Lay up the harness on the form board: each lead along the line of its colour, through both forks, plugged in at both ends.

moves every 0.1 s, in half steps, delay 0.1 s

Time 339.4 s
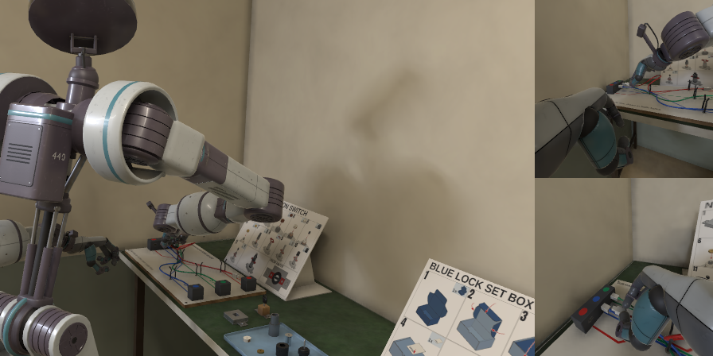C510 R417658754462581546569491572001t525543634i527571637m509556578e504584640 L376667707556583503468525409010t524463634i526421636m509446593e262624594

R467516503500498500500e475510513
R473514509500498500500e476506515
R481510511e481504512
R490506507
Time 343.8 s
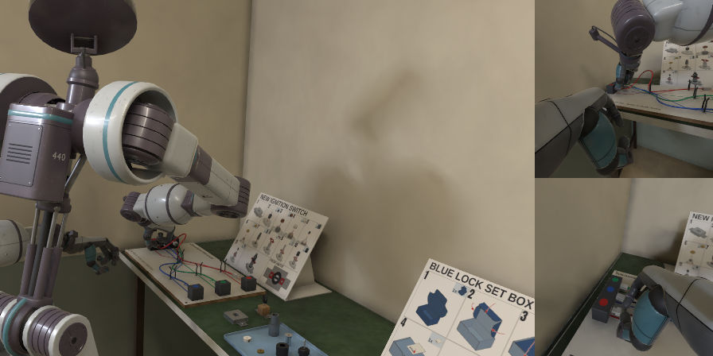C510 R407659757486592536586494551000t523543634i527571637m509556578e480585655 L376667707556583503468525409010t524463634i526421636m509446593e262624594

R499500503
hold
R497500503
R497500503499500503500
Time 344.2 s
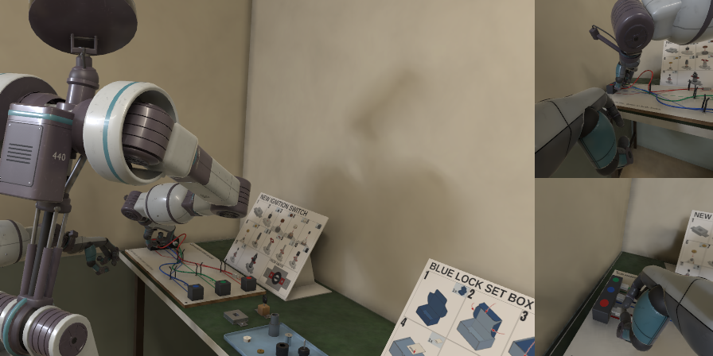C510 R407659758485592535586494551000t523543634i527571637m509556578e480585655 L376667707556583503468525409010t524463634i526421636m509446593e262624594

R497500503
R498500505498500505500t502511495
Rt503513493i503487492
R497500503501500497500t503515493i503485491e493492505
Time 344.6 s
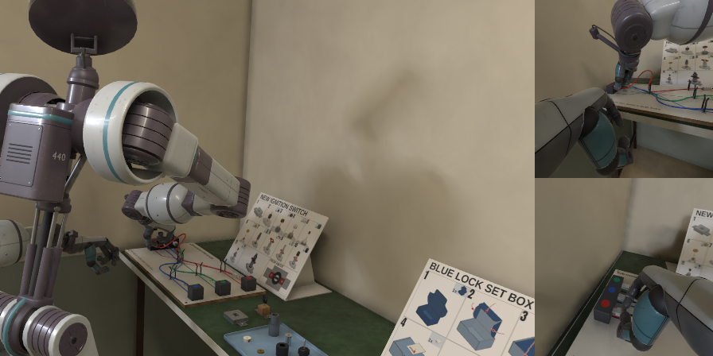C510 R407659758482592534586498551000t523543634i527571637m509556578e480585655 L376667707556583503468525409010t524463634i526421636m509446593e262624594

R494500502505500491500t503517492i503483490e487492510
R494500502505500491500t504518491i504482489
Rt504520489i503480487
R497500503500500500500
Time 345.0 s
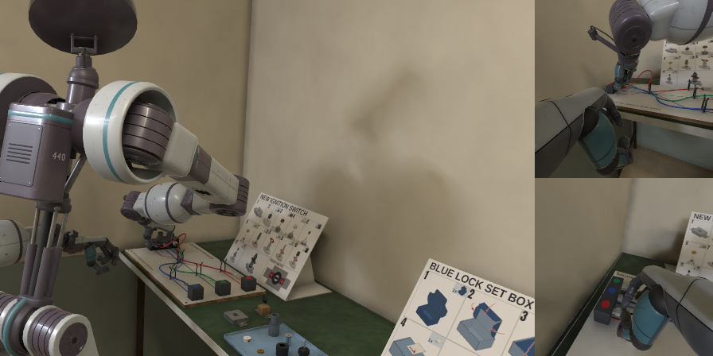C510 R407659758487592537586492550000t522544634i528571637m509556578e478585656 L376667706556583503468525409010t524463634i526421636m509446593e262624594

R499500503497500503500t505519489
hold
hold
R496500502501500502500
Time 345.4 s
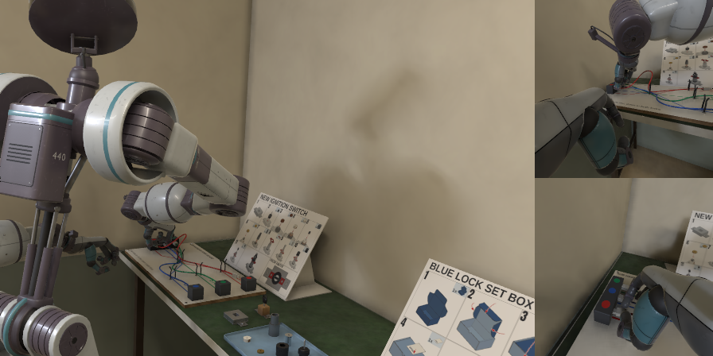C510 R407659758486592535586494550000t523544634i529571637m509556578e479585656 L376667707556583503468525409010t524463634i526421636m509446593e262624594

hold
hold
R494500501
R492502497
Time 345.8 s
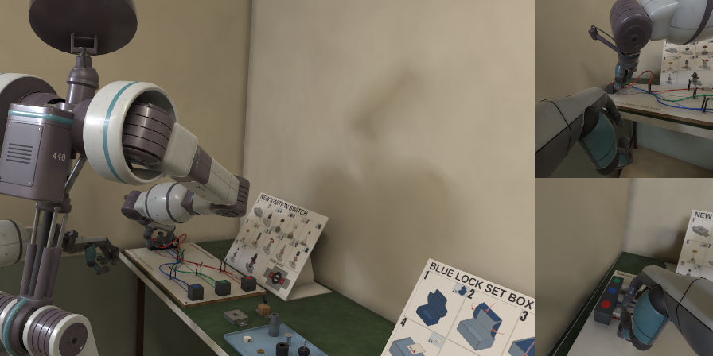C510 R407659758485592536586495550000t523544634i529571637m509556578e479585656 L376667707556583503468525409010t524463634i526421636m509446593e262624594

R492502497498502501500
R493502499497502503500
R494500502498502505500
R493500503
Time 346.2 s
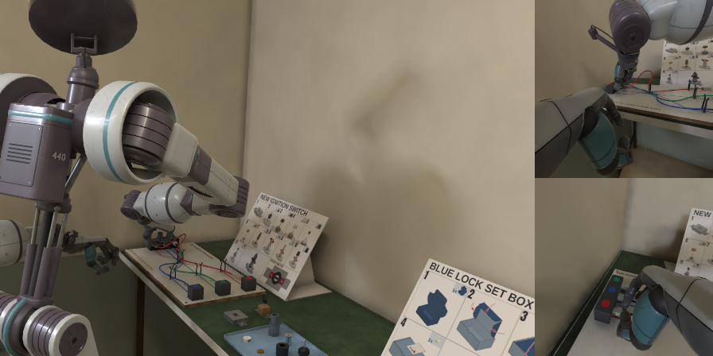C510 R407659758484592535587497548000t523544634i529571637m509556578e479585656 L376667707556583503468525409010t524463634i526421636m509446593e262624594

R491500504501500497500
R491500504504498494500
R489500505504498494500
R489500505504498494500
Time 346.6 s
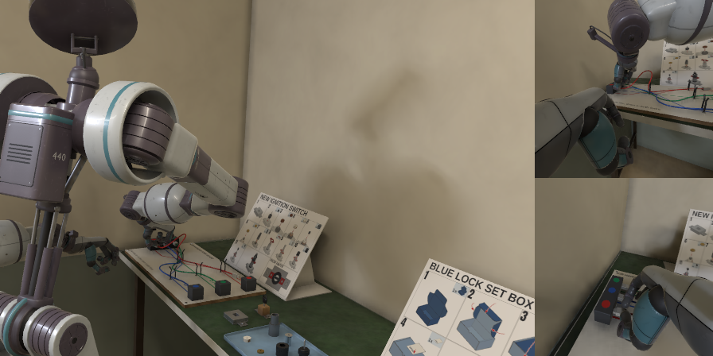C510 R407659758487592536587494548000t523544634i529571637m509556578e478585656 L376667706556583503468525409010t524463634i526421636m509446593e262624594

R490500507501498497500
R490502507497498503500
hold
hold
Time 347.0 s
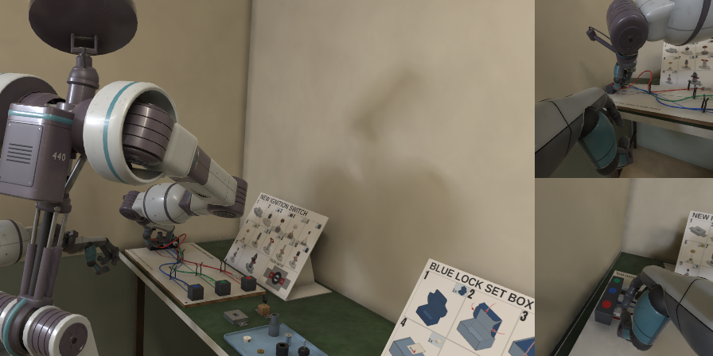C510 R407659759486592536587494549000t523544634i529571637m509556578e477586656 L376667706556583503468525409010t524463634i526421636m509446593e262624594

hold
Rt506518490i503479486
R489500505
hold
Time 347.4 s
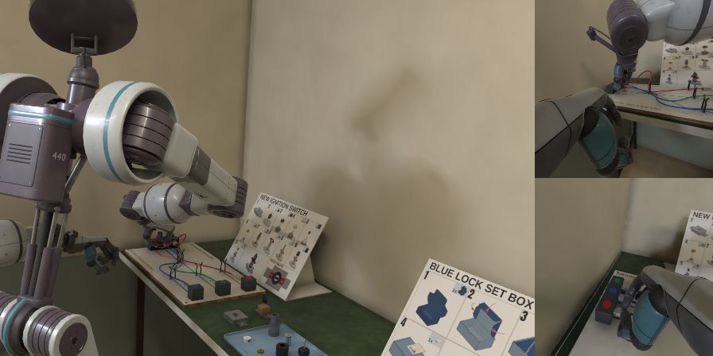C510 R406659759486592536587494549000t522543634i527571637m509556578e477586656 L376667706556583503468525409010t524463634i526421636m509446593e262624594

hold
hold
R492502506500498500500
R492502506500496500500
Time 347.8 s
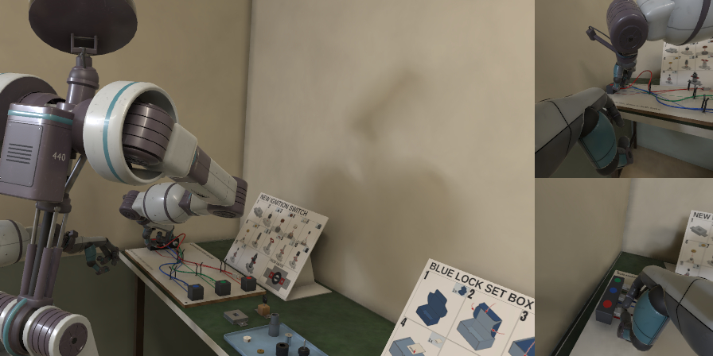C510 R406659759486592536587494549000t522543634i527571637m509556578e477585656 L376667706556583503468525409010t524463634i526421636m509446593e262624594

R490502507
R489502509
R487502510
R486502513
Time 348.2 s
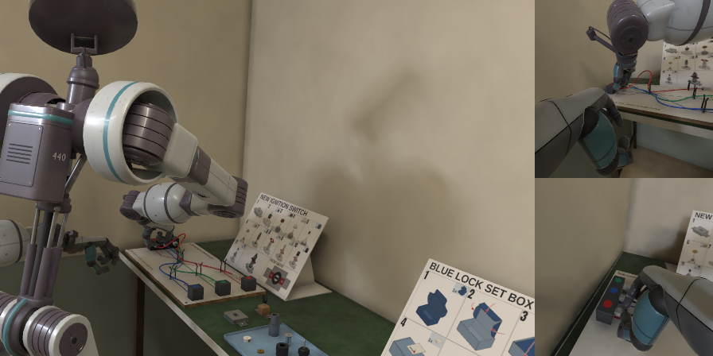C510 R406659759486592536587494550000t522543634i527571637m509556578e477585656 L376667706556583503468525409010t524463634i526421636m509446593e262624594

R486500513494498501500t504520489i504480487e484488513
R488498512487498499500
R491498510491496499500
R492498508499494503500
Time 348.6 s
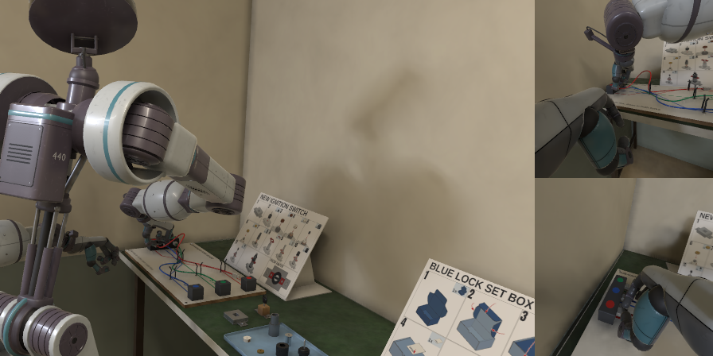C510 R405659760485594530586497551000t521544634i528571637m509556578e476583658 L376667707556583503468525409010t524463634i526421636m509446593e262624594

R492500506506492504500
R493502505511494504500
R492502506512498503500
R491504504512500502500
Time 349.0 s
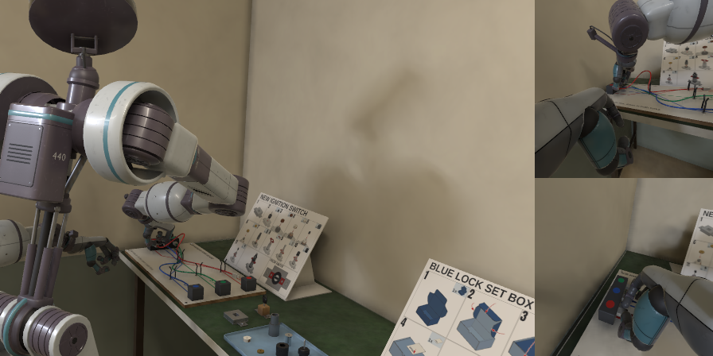C510 R405659760482591536585496553000t521544634i528571637m509556578e479585656 L376667706556583503468525409010t524463634i526421636m509446593e262624594

R489504505511502500500
R489504505508506499500
R489502505505508496500
R487502506500506496500t506519490
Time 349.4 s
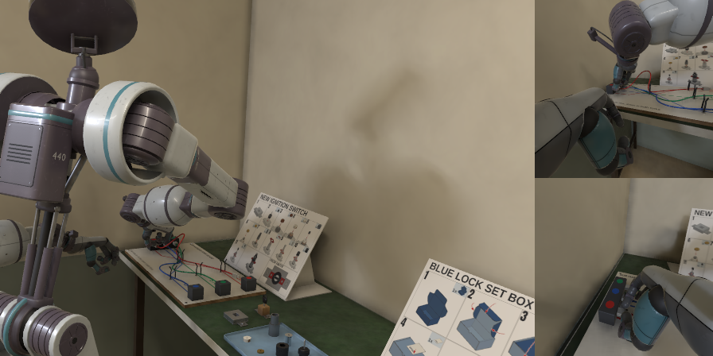C510 R405659760486590541587492548000t521544633i528571637m509556578e477587656 L376667706556583503468525409010t524463634i526421636m509446593e262624594

R487500506494504496500
R488498507489502496500
R488498507488500497500
R489496509488496498500e488484514
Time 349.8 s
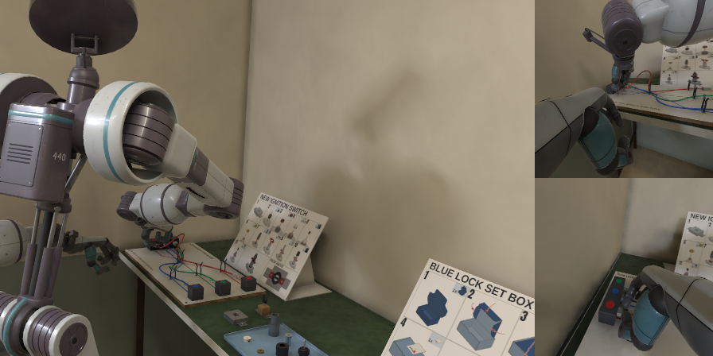C510 R405659760489593535588493546000t521544633i528571637m509556578e474586657 L376667706556583503468525409010t524463634i526421636m509446593e262624594

R491496508491492499500e494482511
R491498508496492500500e499488507
R490500507503494503500
R492502506509496505500
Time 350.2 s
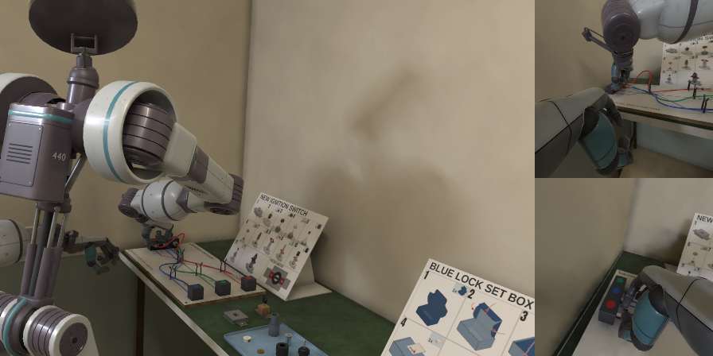C510 R405659760486593534587495550000t521544634i528571637m509556578e475584658 L376667706556583503468525409010t524463634i526421636m509446593e262624594

R492502506508498503500
hold
hold
hold
hold
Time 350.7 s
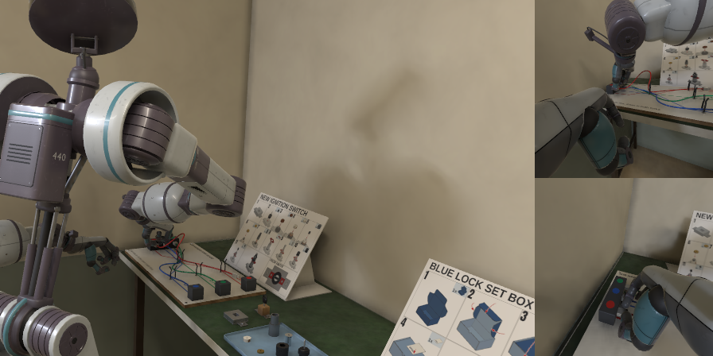C510 R405659760486592536587494550000t521544634i528571637m509556578e476585657 L376667706556583503468525409010t524463634i526421636m509446593e262624594

R493502503
R496500500
R498500496
R499500494
R499500494
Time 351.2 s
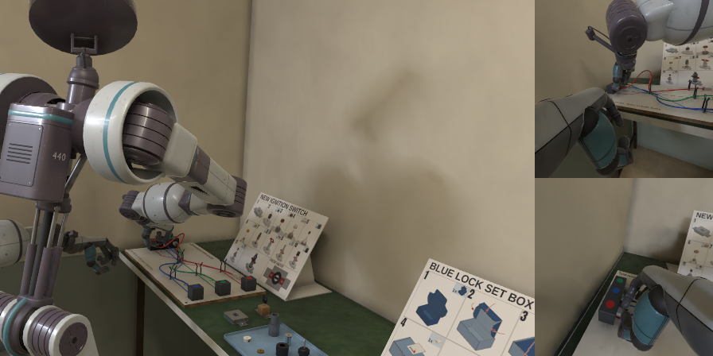C510 R405659760485592536586494550000t522544634i529571637m509556578e477585657 L376667707556583503468525409010t524463634i526421636m509446593e262624594

hold
hold
hold
hold
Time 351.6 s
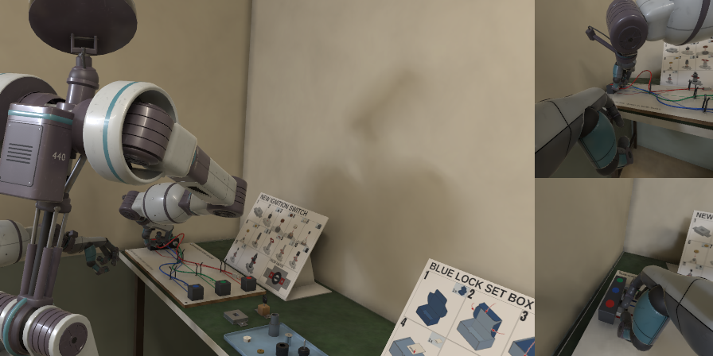C510 R405659760485592536586494550000t522544634i529571637m509556578e477585657 L376667707556583503468525409010t524463634i526421636m509446593e262624594

Rt502510495i501489494
Rt499500500i500499500
Rt500499500i500501500
hold
Rt500498500i500502500
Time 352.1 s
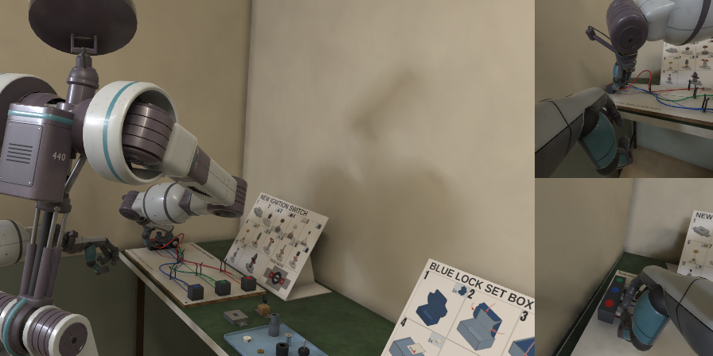C510 R405659759485592536586494550001t522543634i529572638m509556578e477585656 L376667706556583503468525409010t524463634i526421636m509446593e262624594

Rt500498500i500502500
Rt500495500i499505499m500500502
Rt501493500i498508499m500499506
Ri498507499m500500507
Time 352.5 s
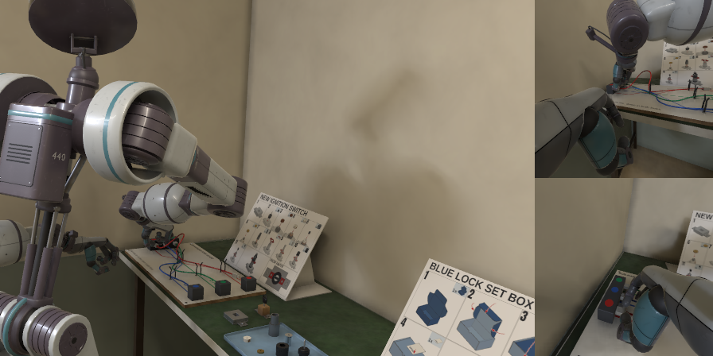C510 R405659759485592536586494550008t522538634i528577637m509556581e477585656 L376667707556583503468525409010t524463634i526421636m509446593e262624594

Rt501497500i498504499m500500507
Ri499501499m500500507
Rm500499506
Rt501500500m500499505
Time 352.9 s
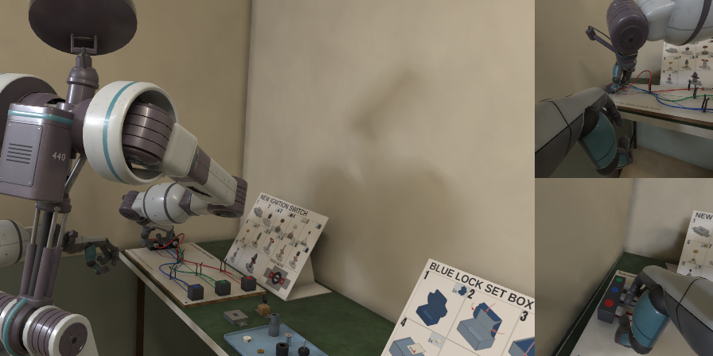C510 R405659759485592536586494550012t523535634i526581636m509555590e477585656 L376667707556583503468525409010t524463634i526421636m509446593e262624594

hold
R500496500
R500486500
R500474500
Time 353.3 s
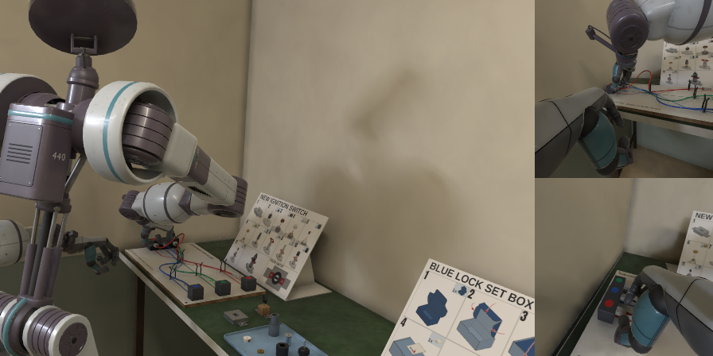C510 R405657759485592536586494550012t524535634i526581636m509555593e478585656 L376667707556583503468525409010t524463634i526421636m509446593e262624594

R500468500
R500470500e509482505
R500476500e507482506
R500484500
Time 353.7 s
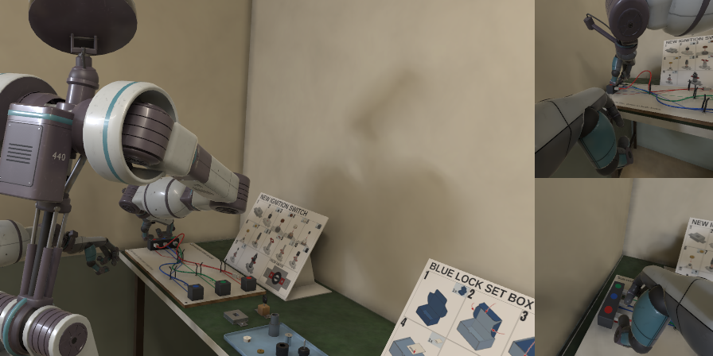C510 R405651759485592536586494550012t524535634i526581636m509555593e479582657 L376667707556583503468525409010t524463634i526421636m509446593e262624594

R500494500
hold
hold
R500482500t500500499i500499499
R498464501497500499500t500503499i500497499m500500499
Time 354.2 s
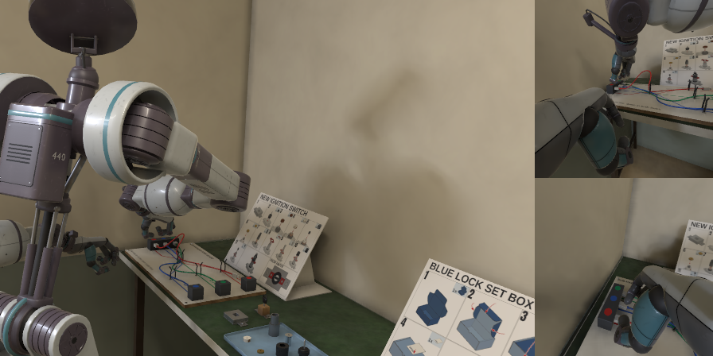C510 R405649759485592536586494550012t524536633i526581635m509555593e480581658 L376667707556583503468525409010t524463634i526421636m509446593e262624594

R496446502493500494500t500501500i500498500m500499500e496466517
R494438501490500487500t500501500i500499500e485454526
R490438502485498480500t500504499i500496499m500500497e469450533
R485448500481498476500t500499500i500499500m500501500e457452536
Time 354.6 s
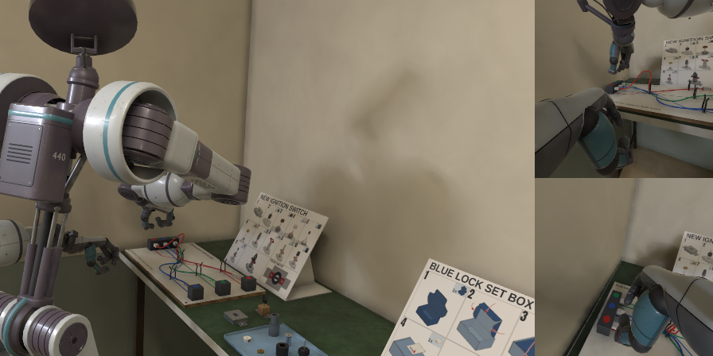C510 R404637759493595529585490551008t524538633i526578635m509554592e477572662 L376667707556583503468525409010t524463634i526421636m509446593e262624594

R488458497479498472500t500499500i500501500
R493464490480494474500m500500502
R509468475482490479500
R525470457487486486500 L504498500
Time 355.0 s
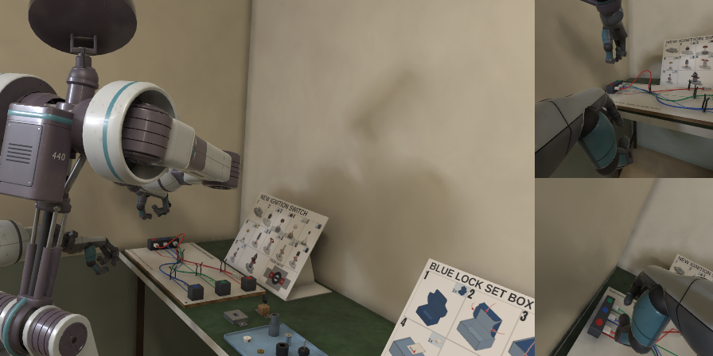C510 R404629755510598515581483557009t524537633i526579635m509554593e471564667 L375667707556583503468525409010t524463634i526421636m509446593e262624594

R542472436493482494500e575472481 L517494499498500501500
R554472422496478500500e602472465 L534488498497500499500
R562474417496476506500e616478450 L556482498495502498500
R563478414498478510500e620482435 L571478498492502497500
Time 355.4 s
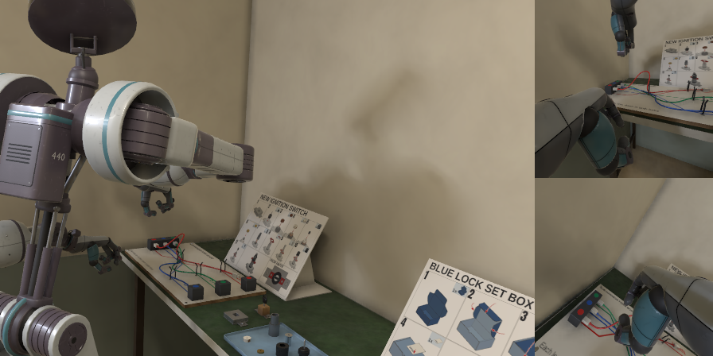C510 R414623740509599514570483569009t524537633i526579635m509554593e491559660 L383665706557582501468523408010t524463634i526421636m509446593e268628595

R563482414497478512500e620486424 L585476500492502497500
R564480416497478514500e620486414 L594472501492504497500
R568484414498478516500e617488404 L598472499490504498500
R568484416498478516500e613486393 L598472501492504497500
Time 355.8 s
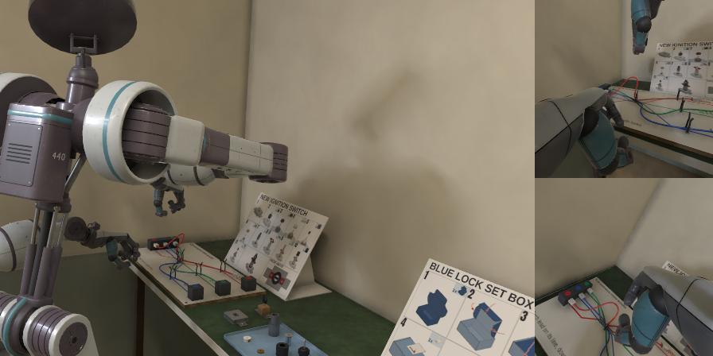C510 R426619723500599514560489579009t524537633i526579635m509554593e516556642 L400660706559581495466519408010t524463634i526421636m509446593e284638601

R571486417498480516500e605484385 L599474503494506496500
R572486419497484514500e598482377 L601474507495508498500
R574492420497486514500e587484373 L600480509496512502500
R577492426497488512500e580482368 L601480511500514504500
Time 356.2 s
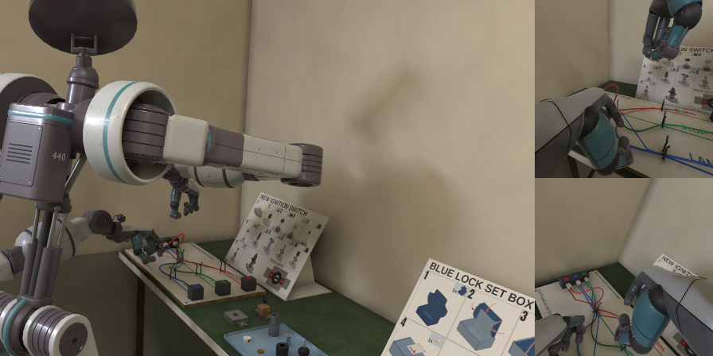C510 R442616703487598513549495587009t524537633i526579635m509554593e537552616 L424654707559580487460515409010t524463634i526421636m509446593e301645612

R579496427497492512500e568482364 L602486509501514508500
R581492430497494512500e559476359 L605482507502514510500
R583496429498494510500e548476358 L605486501499514513500
R584498431497496508500e539476357 L606488498500512515500
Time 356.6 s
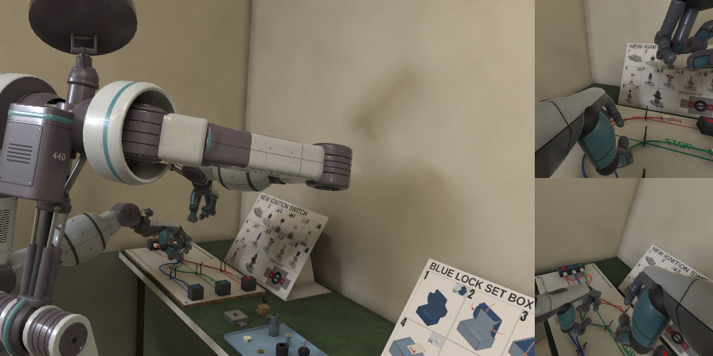C510 R459615688479597510544500590009t524537633i526579635m509554593e550548587 L446652707551584481450511414010t524463634i526421636m509446593e320647627

R584500433497498508500e529476359 L605486496500510515500e574486586
R587500434499500507500e518474359 L605488496500510515500e556472609
R586502437498502505500e511474363 L601498496500510515500e555466607
R587502439498502505500e500474369 L596508496500510515500e555462598
